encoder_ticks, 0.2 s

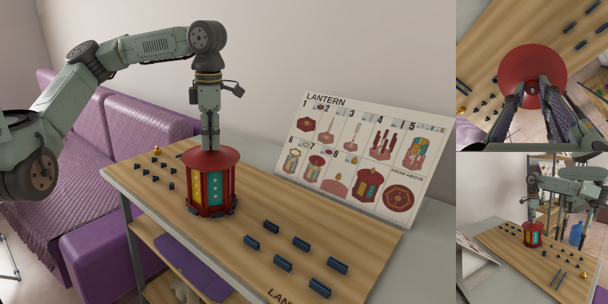R joints -40 114 70 110 60 99 -31, 608 -151 204, 0 0 -100, -70 -71 0, 26. Torso joints 580. Base. Camera 147 -607 480, 69 59 -43, 65 -76 0
1588,3349,2847,3296,2731,3171,1691,26,580,0,0,2048

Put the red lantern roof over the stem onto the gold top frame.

1588,3350,2846,3295,2730,3172,1691,40,580,0,0,2048
